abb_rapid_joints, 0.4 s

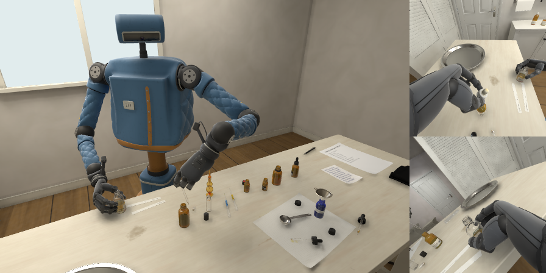R joints 22 18 -58 82 -140 3 -114, 457 79 948, 1 95 -30, 100 -1 1, 32, tips 18 22 124, 26 69 125, 6 70 125, -14 67 121. L joints 20 59 -12 99 86 -73 9, 452 356 1086, -24 -42 -87, -95 26 14, 6, tips 16 -31 123, 25 -62 125, 6 -45 64, -14 -43 56. Torso joints 513. Camera 1040 618 1537, -87 -27 -40, -29 96 -1
T_ROB_R: MoveAbsJ [22.4,17.7,-58.4,81.7,-139.5,3.3,-114.2], vmax, fine, tool0;
T_ROB_R: g_MoveTo 31.5;
T_ROB_R: Set_thumb [17.8,21.9,123.6];
T_ROB_R: Set_index [25.6,69.5,124.7];
T_ROB_R: Set_middle [5.6,70.4,124.6];
T_ROB_R: Set_ring [-14.4,67.3,121.3];
T_ROB_L: MoveAbsJ [20.1,59.5,-11.6,99.4,86.4,-72.6,9.2], vmax, fine, tool0;
T_ROB_L: g_MoveTo 5.7;
T_ROB_L: Set_thumb [16.1,-31.4,123.3];
T_ROB_L: Set_index [24.9,-62.3,124.7];
T_ROB_L: Set_middle [5.6,-44.9,63.5];
T_ROB_L: Set_ring [-13.6,-43.2,56.5];
Set_torso [513.3];

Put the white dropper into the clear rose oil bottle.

T_ROB_R: MoveAbsJ [22.5,17.7,-58.7,81.4,-139.4,3.2,-114.1], vmax, fine, tool0;
T_ROB_R: g_MoveTo 17.0;
T_ROB_R: Set_thumb [18.8,49.9,115.6];
T_ROB_R: Set_index [24.6,54.5,120.7];
T_ROB_R: Set_middle [5.6,61.7,122.4];
T_ROB_R: Set_ring [-14.4,62.5,119.5];
T_ROB_L: MoveAbsJ [27.3,50.3,-16.7,99.5,88.6,-75.2,18.3], vmax, fine, tool0;
T_ROB_L: g_MoveTo 0.0;
T_ROB_L: Set_thumb [24.1,-58.4,113.3];
T_ROB_L: Set_index [22.9,-36.3,112.7];
T_ROB_L: Set_middle [5.6,-45.0,63.5];
T_ROB_L: Set_ring [-13.5,-43.3,56.5];
